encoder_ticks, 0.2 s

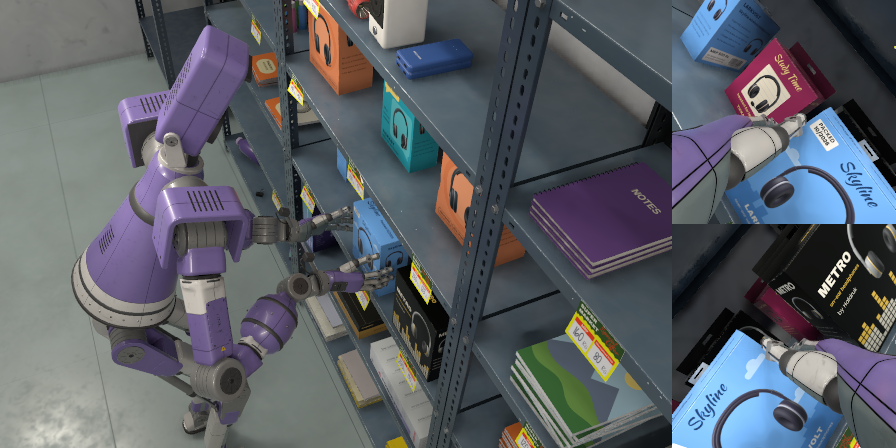R joints 9 40 -19 130 -22 -36 147, 462 -154 125, 67 72 -19, 69 -70 -20, 33, tips 68 88 87, 32 131 108, 5 141 114, -21 132 109. L joints 23 6 -47 118 -47 -53 140, 461 -71 127, 67 -72 -19, -69 -69 20, 33, tips 69 -88 86, 32 -131 108, 6 -140 114, -21 -132 109. Torso joints 434. Base. Camera -59 -1254 1467, 27 65 -71, 92 -38 0
2147,2506,1828,3531,1794,1636,3719,33,68,88,87,32,131,108,5,141,114,-21,132,109,2308,2116,1511,3385,1515,1443,3636,33,69,-88,86,32,-131,108,6,-140,114,-21,-132,109,434,0,0,2048

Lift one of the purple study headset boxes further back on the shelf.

2173,2555,1783,3532,1749,1614,3801,33,69,87,87,32,131,109,5,140,115,-21,132,109,2308,2116,1511,3386,1515,1442,3636,33,69,-88,86,32,-131,108,6,-140,114,-21,-132,109,434,0,0,2048
